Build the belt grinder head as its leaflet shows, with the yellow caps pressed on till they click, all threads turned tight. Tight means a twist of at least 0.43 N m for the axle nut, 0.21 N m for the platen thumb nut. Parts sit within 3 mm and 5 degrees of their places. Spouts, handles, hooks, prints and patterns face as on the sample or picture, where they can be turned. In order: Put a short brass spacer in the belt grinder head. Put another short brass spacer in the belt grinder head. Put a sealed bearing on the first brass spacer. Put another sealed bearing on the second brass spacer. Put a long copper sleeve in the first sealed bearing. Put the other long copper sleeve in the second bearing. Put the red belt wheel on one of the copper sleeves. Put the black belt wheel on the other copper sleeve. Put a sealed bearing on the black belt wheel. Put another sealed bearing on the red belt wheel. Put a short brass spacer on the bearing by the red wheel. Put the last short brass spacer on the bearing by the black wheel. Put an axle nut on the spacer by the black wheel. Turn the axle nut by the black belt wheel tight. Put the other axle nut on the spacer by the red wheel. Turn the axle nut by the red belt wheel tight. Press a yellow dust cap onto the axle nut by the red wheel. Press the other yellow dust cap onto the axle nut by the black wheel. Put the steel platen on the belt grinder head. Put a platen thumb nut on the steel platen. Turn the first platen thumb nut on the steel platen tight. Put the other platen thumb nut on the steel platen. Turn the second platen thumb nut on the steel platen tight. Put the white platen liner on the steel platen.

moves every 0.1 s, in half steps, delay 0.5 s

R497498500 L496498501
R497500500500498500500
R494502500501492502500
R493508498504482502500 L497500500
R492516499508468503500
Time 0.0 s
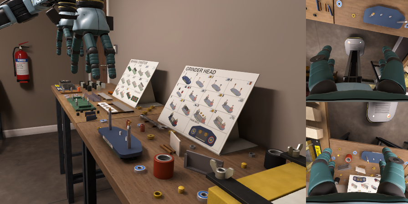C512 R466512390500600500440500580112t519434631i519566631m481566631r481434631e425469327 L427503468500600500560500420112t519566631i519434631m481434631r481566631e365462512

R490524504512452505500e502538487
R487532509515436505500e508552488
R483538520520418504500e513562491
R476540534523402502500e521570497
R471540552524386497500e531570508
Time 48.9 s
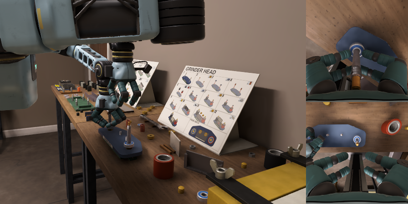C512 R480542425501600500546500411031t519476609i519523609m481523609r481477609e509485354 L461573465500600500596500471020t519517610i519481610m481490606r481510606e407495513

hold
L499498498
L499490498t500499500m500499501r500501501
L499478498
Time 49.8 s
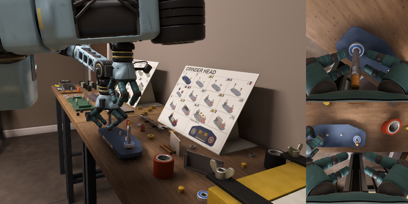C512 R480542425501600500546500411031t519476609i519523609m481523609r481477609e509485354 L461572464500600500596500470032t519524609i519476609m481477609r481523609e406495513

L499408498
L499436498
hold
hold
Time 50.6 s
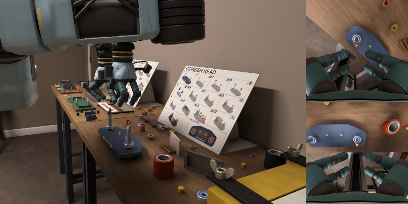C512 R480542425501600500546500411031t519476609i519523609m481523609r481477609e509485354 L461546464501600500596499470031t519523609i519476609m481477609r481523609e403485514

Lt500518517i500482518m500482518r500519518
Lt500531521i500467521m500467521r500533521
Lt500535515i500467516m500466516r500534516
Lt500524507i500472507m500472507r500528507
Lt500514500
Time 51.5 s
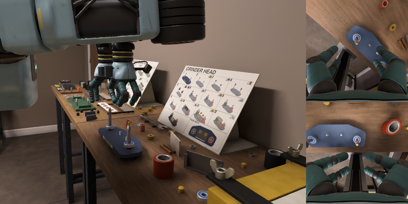C512 R480542425501600500546500411031t519476609i519523609m481523609r481477609e509485354 L461545464500600500596500470103t519561632i519441631m481441631r481559631e403484514

R541488486 L503484500500502500500i500512500
R576482474 L514478507500508500500t500489500i500511500m500511500r500490500
R603476463501500502500 L526482515500514500500t500489500i500511500m500511500r500490500
R624470456 L539498527500520500500t500489500i500511500m500511500r500489500
R632468454 L549516535500526500500t500489500i500511500m500511500r500490500
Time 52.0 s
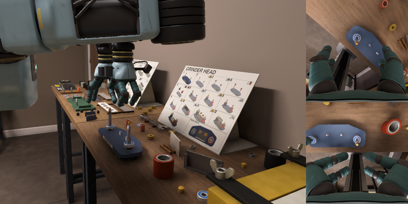C512 R480542425501600500546500411031t519476609i519523609m481523609r481477609e509485354 L461545464500600500596500470110t519563632i519437631m481437632r481563632e403484514

R634468455 L555532539500530500500t500489500i500511500m500511500r500490500
R628470458 L557538541502532499500t500489500i500511500m500511500r500490500e530508492
R609474464 L555540542502530499500t500489500i500511500m500511500r500489500
R583480470499500498500 L555540542502530499500t500488500i500512500m500511500r500489500
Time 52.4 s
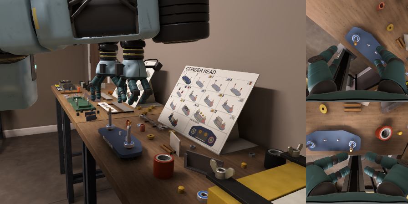C512 R492539421500600501546501411031t519476609i519523609m481523609r481477609e510485345 L463542466500600500594499466081t519548632i519451631m481451632r481550632e404484514

R550486481 L554542541502530499500t500493500i500512500m500512500r500488500
L553546539502530499500t500494499i500505499m500506499r500489499
L551550538502528499500t500496499i500506499m500506499r500494499
L547554536500526497500t500496499i500505499m500505499r500495499
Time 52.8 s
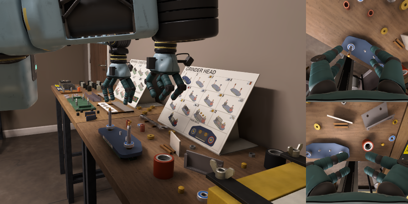C512 R514534414499600501546501411031t519476609i519523609m481523609r481477609e510485337 L473547473500600499587500451056t519535632i519463631m481463632r481539632e408485513

L539556530500522497500t500489497i500518495m500518495r500484495
L530554522500518497500t500496499i500506498m500507498r500492498
L517546514t500502501i500498501m500498501r500501501
L509534508502506499500
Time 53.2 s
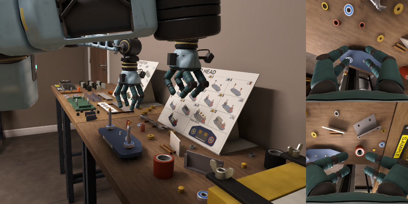C512 R523532411499600501546501411031t519476609i519523609m481523609r481477609e510484336 L482554480499600500578500437036t519525631i519474631m481474631r481526631e413488511

L503520503r500506502
L500508500
hold
hold
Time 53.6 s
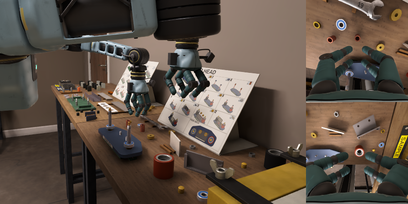C512 R523532411500600500546500411031t519476609i519523609m481523609r481477609e510484336 L488563485500600500569500428017t519518629i519484628m481485629r481516629e418492509

hold
hold
L497500500
R497500500
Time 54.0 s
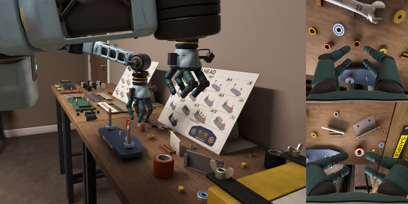C512 R523532411500600500546500411031t519476609i519523609m481523609r481477609e510484336 L489567485500600500568500427030t519523631i519477631m481477631r481523631e418493509

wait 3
L497514500
L497528500
L497542500
L496544498
L499538498
L497528497
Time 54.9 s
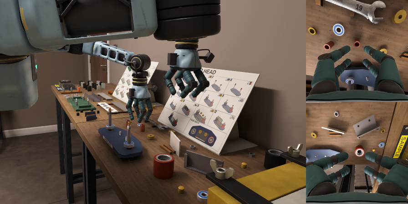C512 R523532411500600500546500411031t519476609i519523609m481523609r481477609e510484336 L489567485500600500568500427030t519523631i519477631m481477631r481523631e418494509

L499516498
hold
hold
hold
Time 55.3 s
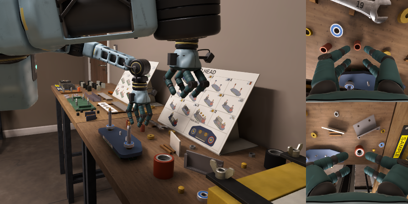C512 R523532411500600500546500411031t519476609i519523609m481523609r481477609e510484336 L489574486500600500568500427030t519523631i519477631m481477631r481523631e419497508

hold
Lt500489500i500511500m500511500r500489500
Lt500496499i500505499m500506499r500495499
Lt500496500i500504500m500504500r500496500
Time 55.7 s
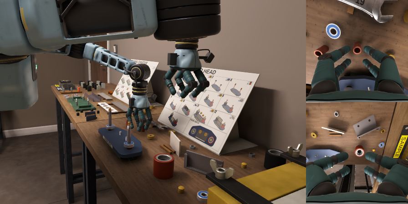C512 R523532411500600500546500411031t519476609i519523609m481523609r481477609e510484336 L489577485500600500568500427030t519523631i519477631m481477631r481523631e419498508

Lt500495500i500505500m500505500r500495500
Lt500496500i500504500r500496500
Lt500498500i500505500r500496500
Lt500497498i500505498m500504498r500497498
Lt500494497i500511496m500508496r500492497
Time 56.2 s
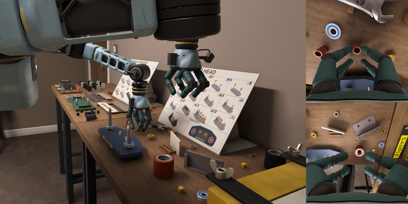C512 R523532411500600500546500411031t519476609i519523609m481523609r481477609e510484336 L489577485500600500568500427019t519518631i519483631m481483631r481517631e419498508

Lt500490496i500515494m500512494r500488495
Li500514494
Lt500490497i500515494m500507497
L499494498
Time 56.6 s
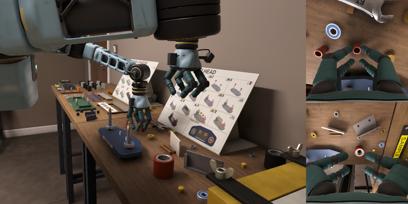C512 R523532411500600500546500411031t519476609i519523609m481523609r481477609e510484336 L489577485500600500568500427016t519516631i519484632m481487631r481513631e419498508

L499490498
L499482498
L499472498
L497458497
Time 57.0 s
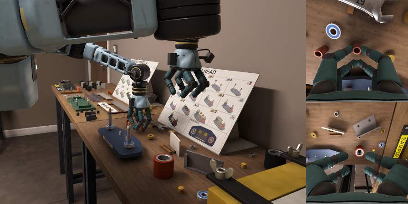C512 R523532411500600500546500411031t519476609i519523609m481523609r481477609e510484336 L489577485500600500568500427014t519515630i519485631m481494628r481506628e419498508

L494442484500502500500
L490426461500506500500e501466502
L488422431500508500500e509462495
Re500496503 L484428405500512500500
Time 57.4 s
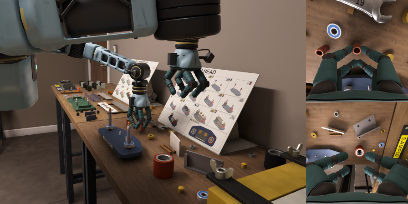C512 R523532411500600500546500411031t519476609i519523609m481523609r481477609e510484336 L489574485500600500568500427013t519514631i519485631m481494628r481506628e419497508

L482438388500514500500
L480444380500514500500
L479448378500514500500
L477450376498516501500
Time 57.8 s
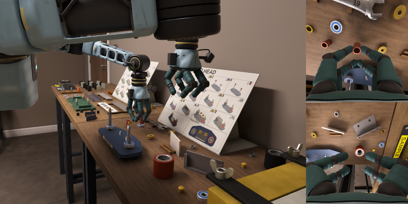C512 R523532412500600500546500411031t519476609i519523609m481523609r481477609e510484336 L488564480500600500566500425013t519514631i519485631m481494628r481506628e418492509

L479450375498516501500
L479450375498516501500
L479452375500516500500
L477454376500516500500
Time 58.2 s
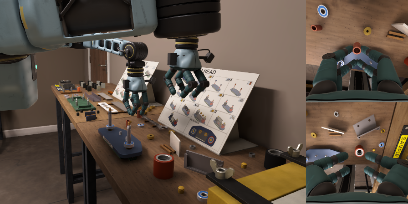C512 R523532411500600500546500411031t519476609i519523609m481523609r481477609e510484336 L485554462501600501560500420013t519514631i519485631m481494628r481506628e423487506

L479466391500514500500
L483484414498510501500
L488498444
L492502470497504500500
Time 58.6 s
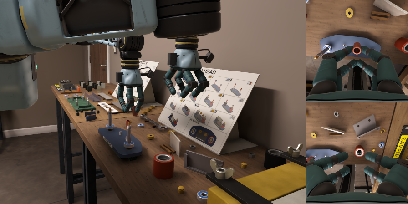C512 R523532411500600500546500411031t519476609i519523609m481523609r481477609e510484336 L482546442500600501553500415013t519514631i519485631m481494628r481506628e432484499

L495502488
hold
hold
hold
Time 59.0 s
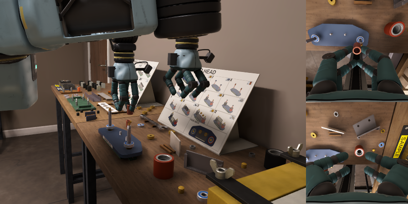C512 R523532411500600500546501411031t519476609i519523609m481523609r481477609e510484336 L480543426500600501547501412013t519514631i519485631m481494628r481506628e440482491

hold
hold
hold
hold
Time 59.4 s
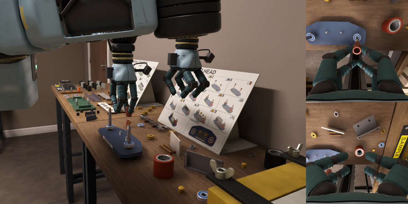C512 R523532411500600500546501411031t519476609i519523609m481523609r481477609e510484336 L480543424500600500546500411013t519514631i519485631m481494628r481506628e441482490

hold
L498512501
L500524500
L500532500
L500532500
L498530501
L497530500
L497540500i500516493
L497552500
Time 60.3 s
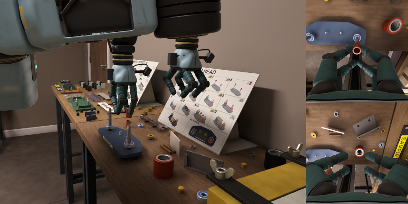C512 R523532411500600500546501411031t519476609i519523609m481523609r481477609e510484336 L480545425500600500546500411013t519514631i519485631m481494628r481506628e441483490

L497560500e506522495
L496564501
L497554500
L497540500
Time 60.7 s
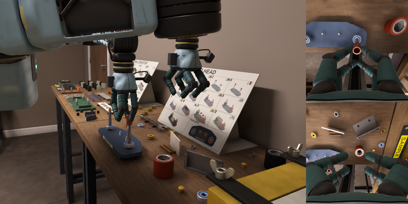C512 R523532411500600500546501411031t519476609i519523609m481523609r481477609e510484336 L480551425500600500546500411013t519514631i519485631m481494628r481506628e441486490

L498524501
hold
hold
hold
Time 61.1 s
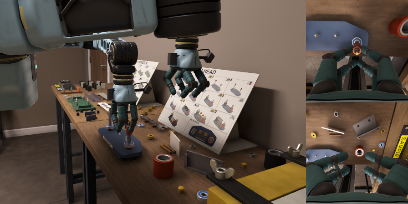C512 R523532411500600500546501411031t519476609i519523609m481523609r481477609e510484336 L480560425500600500546500411013t519515631i519485631m481494628r481506628e442490489

hold
Lt500495499i500508497m500503499r500497499
L497498500t500499500i500499500m500501500r500501500
Lt500502500i500498500m500498500r500502500
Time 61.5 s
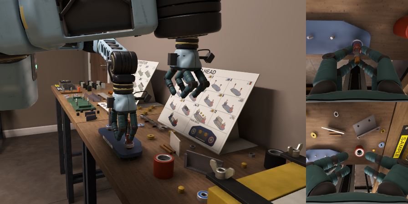C512 R523532411500600500546501411031t519476609i519523609m481523609r481477609e510484336 L480565425500600500546500411013t519515631i519485631m481494628r481506628e443491489

Lt500504500i500496500m500496500r500504500
Lt500508500i500492500m500489501r500510501
Lt500508500m500487502r500512502
Lt500504500i500496500m500488502r500511502
Lm500492502r500508502
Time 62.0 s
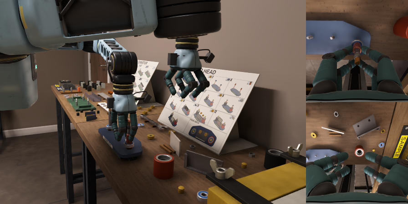C512 R523532411500600500546501411031t519476609i519523609m481523609r481477609e510484336 L480565425500600500546500411016t519516631i519484631m481494628r481507628e443491489

hold
hold
L498498501
Lm500499500
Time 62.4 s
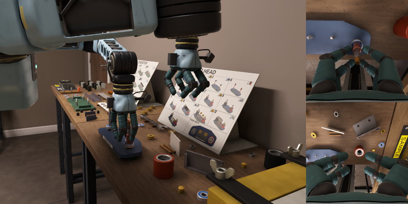C512 R523532411500600500546501411031t519476609i519523609m481523609r481477609e510484336 L480565425500600500546500411030t519523631i519477631m481484629r481517630e443491489

L497486500
L497470500
L497440500
L497408503
L503398524
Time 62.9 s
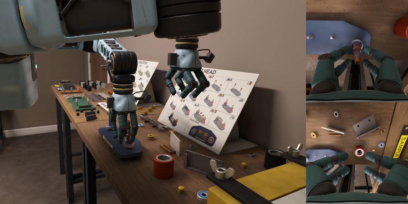C512 R523532411500600500546501411031t519476609i519523609m481523609r481477609e510484336 L480564425500600500546500411031t519523631i519477631m481478631r481522631e443491489

L510410557
L518438593
L523466621
L523488633
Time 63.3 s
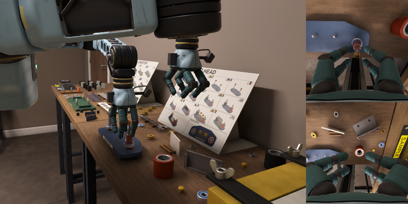C512 R523532411500600500546501411031t519476609i519523609m481523609r481477609e510484336 L480556425501600500547499411030t519523631i519477631m481477631r481522631e442487490

L520502639
L509514638
L500524638
L486534634503498500500
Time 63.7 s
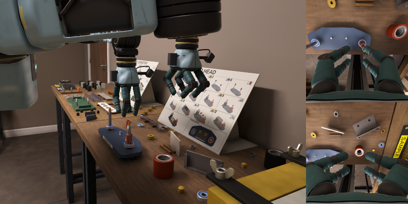C512 R523532411500600501546501411031t519476609i519523609m481523609r481477609e510484336 L483545437501600500546499411030t519523631i519477631m481477631r481522631e435483497

L475546630e428518539
L464554624e425520536
L456562617e424522532
L451564611e426526527
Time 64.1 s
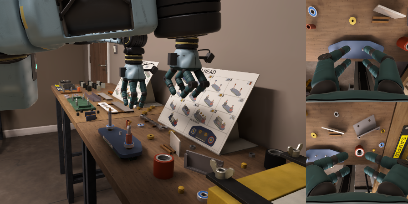C512 R523532411500600500546501411031t519476609i519523609m481523609r481477609e510484336 L485546459500600499546499411030t519523631i519477631m481477631r481522631e424485505

L448568608e431522521
L452562597e442522516
L460550579
L473532555
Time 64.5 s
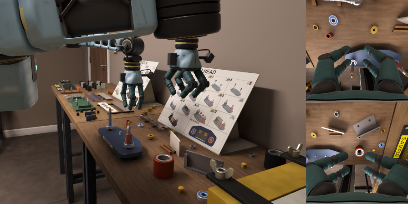C512 R523532411500600500546501411031t519476609i519523609m481523609r481477609e510484336 L481554480500600500547500412030t519523631i519477631m481477631r481522631e411489512

L485516529
hold
hold
hold
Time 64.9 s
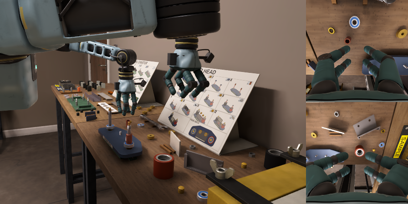C512 R522532412500600500546500411031t519476609i519523609m481523609r481477609e510484336 L473565497500600500547500412030t519523631i519477631m481477631r481522631e400492515

hold
hold
hold
L500498494
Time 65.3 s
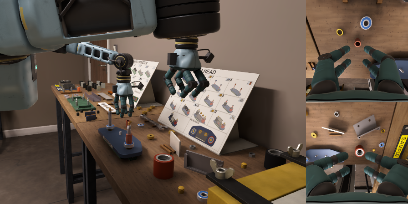C512 R523532411500600500546500411031t519476609i519523609m481523609r481477609e510484336 L471567501500600500547500412030t519523631i519477631m481477631r481522631e398493515

hold
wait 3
L499514498
L499528498
L499542498498502501500
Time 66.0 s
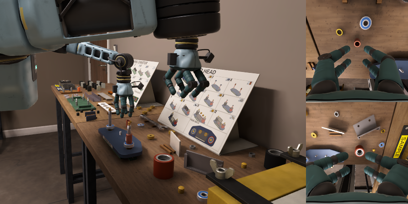C512 R523532412500600500546500411031t519476609i519523609m481523609r481477609e510484336 L472567501500600500547500412030t519523631i519477631m481477631r481522631e398493515

L500546500
L499540498
L499528498
L499516498
hold
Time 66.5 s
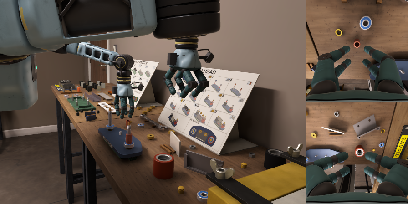C512 R522532411500600500546500411031t519476609i519523609m481523609r481477609e510484336 L472570500500600500547500412030t519523631i519477631m481477631r481522631e399494515

hold
hold
hold
Lt500489500i500511500m500511500r500490500
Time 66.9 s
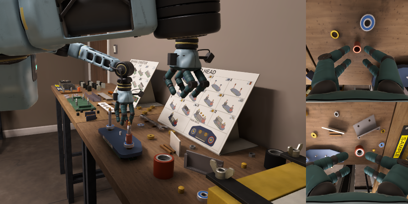C512 R523532412500600500546500411031t519476609i519523609m481523609r481477609e510484336 L472576501499600500546500411030t519523631i519477631m481477631r481522631e401496515

Lt500496499i500505499m500504499r500495499
Lt500495500i500504500m500503500r500496500
Lt500495500i500505500m500504500r500495500
Lt500495500
Lt500498500
